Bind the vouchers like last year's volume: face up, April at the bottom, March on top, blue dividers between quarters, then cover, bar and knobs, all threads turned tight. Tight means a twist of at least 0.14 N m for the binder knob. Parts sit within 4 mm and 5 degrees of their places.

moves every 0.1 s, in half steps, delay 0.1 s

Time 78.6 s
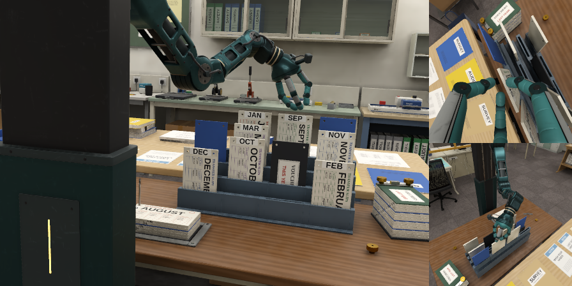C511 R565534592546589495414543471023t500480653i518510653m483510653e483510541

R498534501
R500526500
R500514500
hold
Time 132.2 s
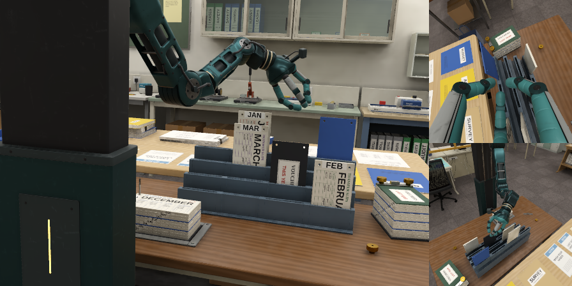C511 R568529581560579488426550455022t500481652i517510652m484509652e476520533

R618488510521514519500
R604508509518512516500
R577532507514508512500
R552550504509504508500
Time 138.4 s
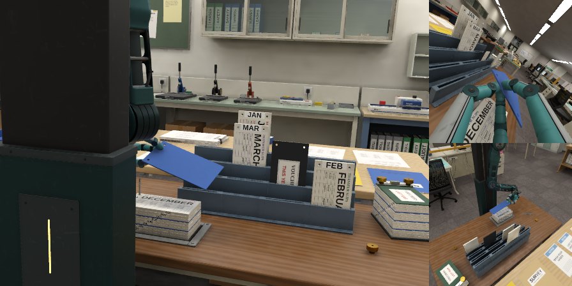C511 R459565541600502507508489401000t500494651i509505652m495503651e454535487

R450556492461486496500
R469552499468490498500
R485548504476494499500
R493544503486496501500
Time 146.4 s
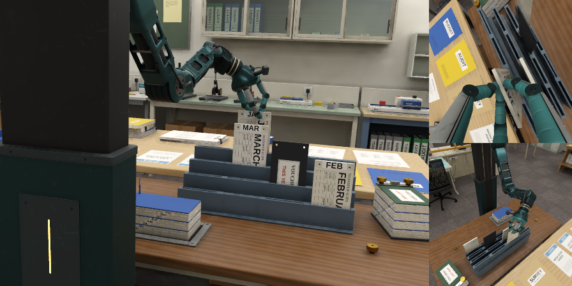C511 R535542600546589496414543472001t500494651i513507653m494503651e466519541

R500446500
R497432500
R494418499499500498500
R486410501497500497500
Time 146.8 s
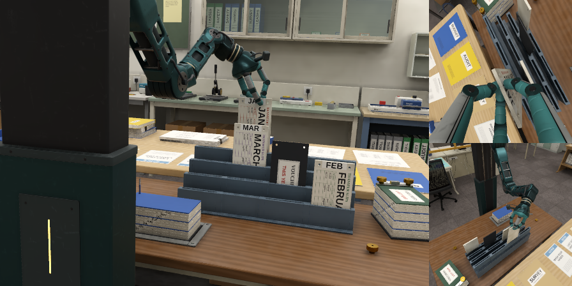C511 R535529600546589496414543472001t500494651i513507653m494503651e467516544

R463402502495498491500
R439402500490498485500
R412414496485496478500
R396434491480494472500
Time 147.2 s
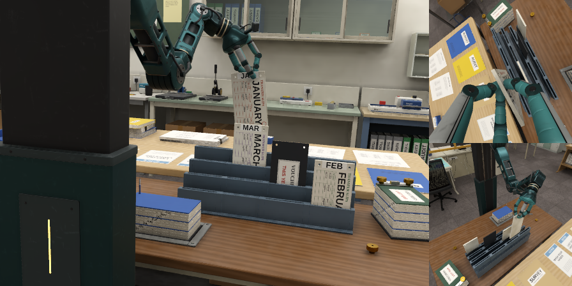C511 R525509601553584493419549468001t500494651i513507653m495503651e465512551

R384468480477490468500
R381500470472488466500
R391536460470486465500
R402562451467484468500
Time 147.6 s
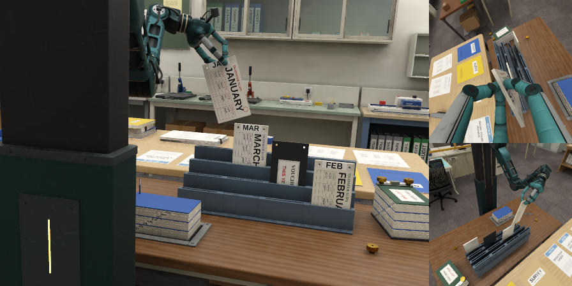C511 R501503596572568485435559453001t500494651i513507653m495503651e448517548

R414578444463482470500
R421586440463480473500
R427590435463478476500
R432590431461478477500
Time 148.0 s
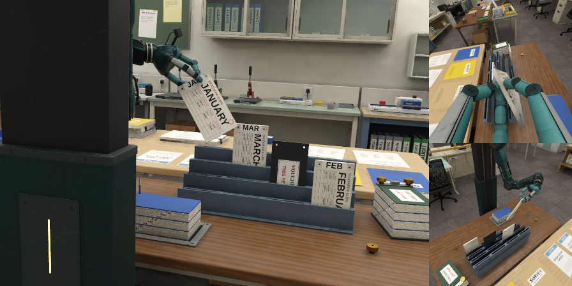C511 R483519584587546482456556430001t500494651i513507653m495503651e437530527

R435592429458478480500
R440594428459478481500
R442592428458478483500
R445590429458478483500
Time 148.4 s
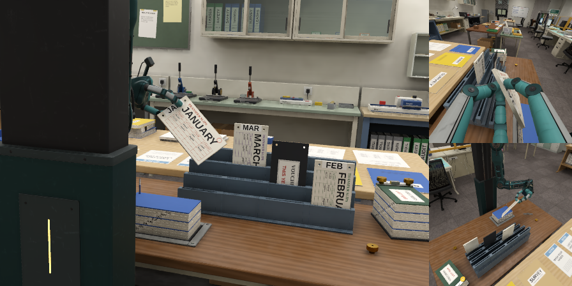C511 R470538569595528487477538410001t500494651i513507653m495503651e439536504

R446590430456478484500
R449588430456478484500
R452584434456478484500
R456580438456478487500
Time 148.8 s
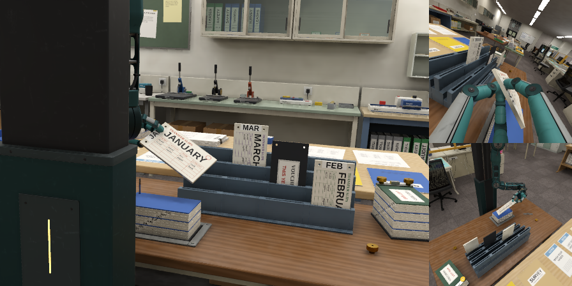C511 R458556555599512498497510401001t500494651i513507653m495503651e445536492

R459576443454480488500
R463570448454482488500
R471560457457484488500
R477552468461486490500
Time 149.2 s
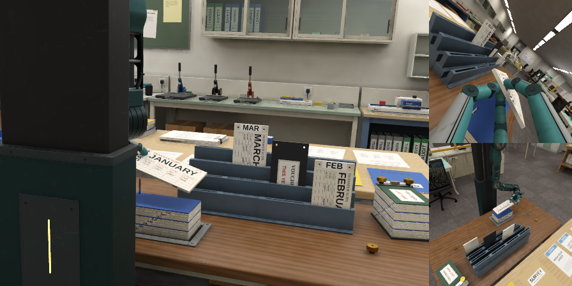C511 R449571544599504512512477403001t500494651i513507653m495503651e447536492

R484546480465488492500
R491544489471492495500
R496540495480496498500
R499534498490498500500
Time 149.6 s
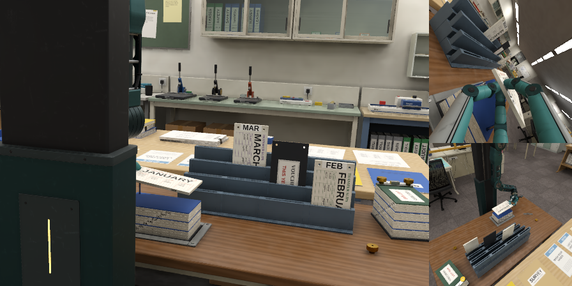C511 R446580540598502519518455412001t500494651i513507653m495503651e446536493

R500520500496500501500
hold
hold
hold
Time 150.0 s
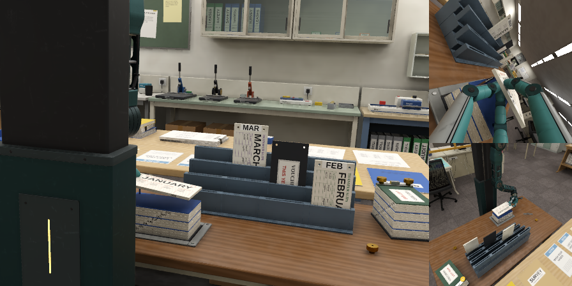C511 R446584540598502520519453414001t500494651i513507653m495503651e444536494

R500502500
R498504501502498496500
R497506503
R498508501503498500500
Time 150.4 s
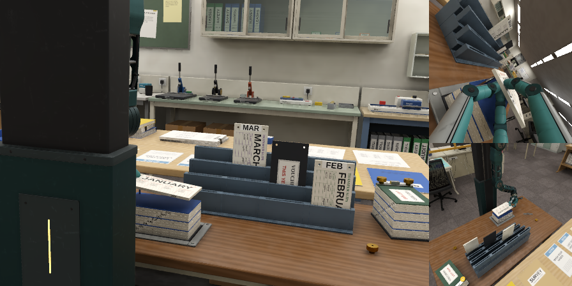C511 R446584540598501521519453414001t500494651i513507653m495503651e443536494

R500510500501500504500
R502510499502500506500
R500506500502500506500
hold
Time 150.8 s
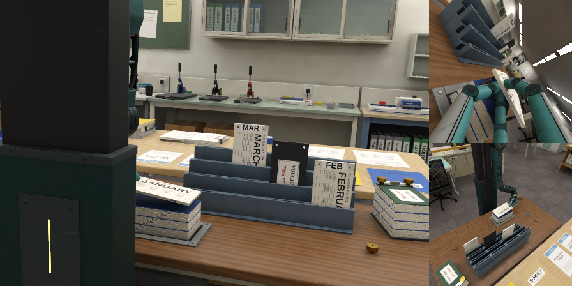C511 R446587540598504521520455413001t500494651i513507653m495503651e442536495

R500500500
hold
hold
R500506500498500501500
R500516500501500504500
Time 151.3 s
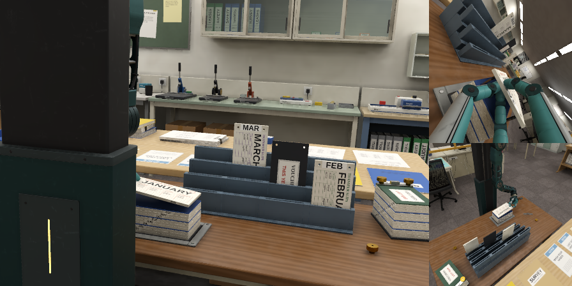C511 R446587541598505521521456413001t500494651i513507653m495503651e443536495

R500518500502500509500
R500512500503500510500
R502504499503500513500
R502504499503500513500
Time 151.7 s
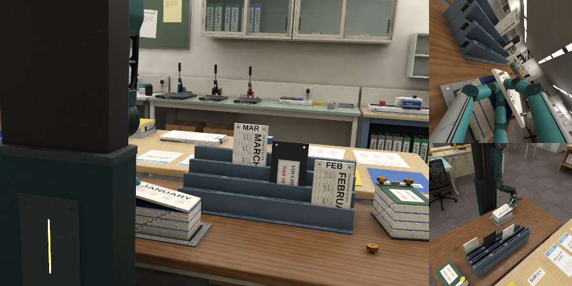C511 R446590541597511521524458412001t500494651i513507653m495503651e443536494

hold
R501504502503500503500
hold
hold
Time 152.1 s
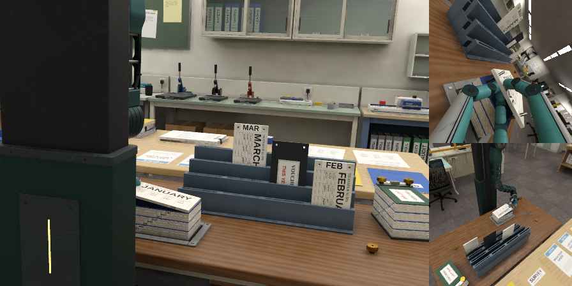C511 R446590541597515521526461412001t500494651i513507653m495503651e445536494

R490504503501500502500t500519488i471483478m524486480
R475500507503500503500t500511493i479488486m515491488
R457488514505502509500t500496499i494496496m499500498
R445472521509504511500t500487501i503502499m489506501
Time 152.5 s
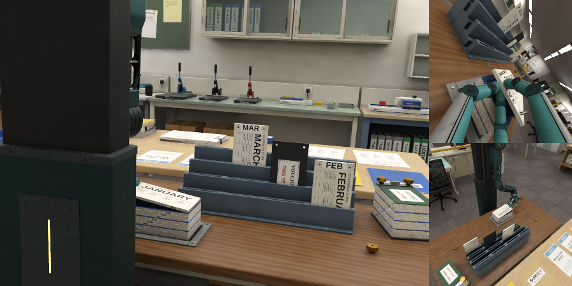C511 R444590541596517521526461411002t500493651i513507653m495503651e444536494

R462454526517510515500t500487502i505503500m489507502
R498442527524518517500
R546438525531526519500m495503501
R582440522533530519500
